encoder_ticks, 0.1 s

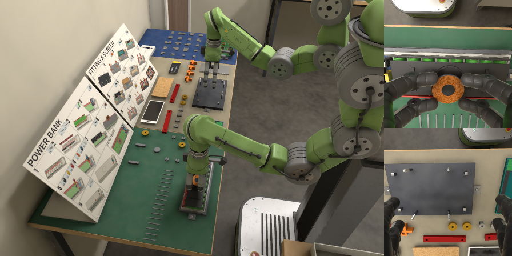R joints 21 -16 63 69 113 156 3, 446 -334 139, 0 0 -100, 0 100 0, 126, tips 18 -74 147, 18 74 147, -18 74 147, -18 -74 147. L joints -4 -13 32 91 126 140 39, 432 172 46, 0 0 -100, 1 100 0, 26, tips 18 22 130, 18 -20 130, -18 -20 130, -18 22 131. Torso joints 757. Base. Camera 359 792 899, 11 -71 -69, -99 -16 1
2282,1862,2765,2835,3335,3822,2077,126,18,-74,147,18,74,147,-18,74,147,-18,-74,147,2002,1900,2410,3079,3481,3646,2492,26,18,22,130,18,-20,130,-18,-20,130,-18,22,131,757,0,0,2048

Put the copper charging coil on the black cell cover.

2282,1862,2764,2835,3335,3822,2078,126,18,-74,147,18,74,147,-18,74,147,-18,-74,147,2006,1898,2405,3079,3483,3639,2493,11,18,19,128,18,-12,127,-18,-13,127,-18,12,126,757,0,0,2048
